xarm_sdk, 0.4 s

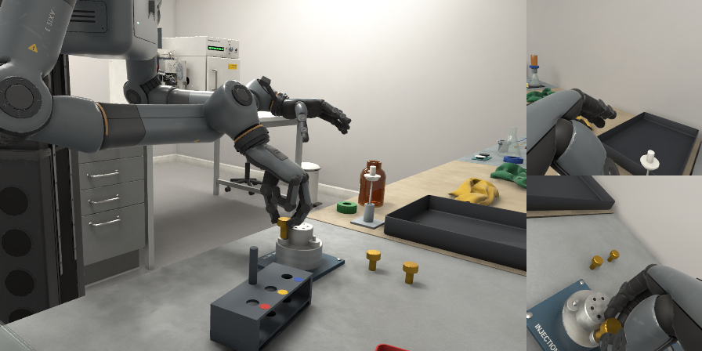R 414 -202 95, 0 0 -100, 91 -41 0, 16, tips 17 31 123, 25 63 124, 6 64 124, -13 40 62. L 541 152 216, 43 -64 -64, -90 -29 -33, 96, tips 17 13 122, 29 -106 123, 6 -107 125, -18 -107 121. Base. Camera 341 -971 337, 4 98 -21, 100 -3 4
right.set_servo_cartesian([413.7, -201.5, 94.6, -179.9, 0.1, 65.6])
right.set_gripper_position(139)
right.move_thumb(17.1, 31.2, 123.0)
right.move_index(25.0, 63.1, 124.2)
right.move_middle(5.6, 63.8, 123.8)
right.move_ring(-13.2, 40.2, 61.9)
left.set_servo_cartesian([540.8, 151.8, 216.1, -152.9, -44.4, -92.2])
left.set_gripper_position(850)
left.move_thumb(16.8, 12.6, 122.0)
left.move_index(29.1, -106.0, 123.5)
left.move_middle(5.6, -106.9, 124.6)
left.move_ring(-18.0, -107.0, 121.0)
base.move(0.0, 0.0, 0.0)

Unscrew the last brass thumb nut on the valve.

right.set_servo_cartesian([412.0, -202.3, 94.5, -180.0, -0.2, 117.4])
right.set_gripper_position(10)
right.move_thumb(18.6, 48.3, 117.0)
right.move_index(24.0, 55.0, 121.3)
right.move_middle(5.6, 57.0, 120.8)
right.move_ring(-13.2, 41.2, 57.1)
left.set_servo_cartesian([541.4, 152.0, 215.7, -153.0, -44.4, -92.1])
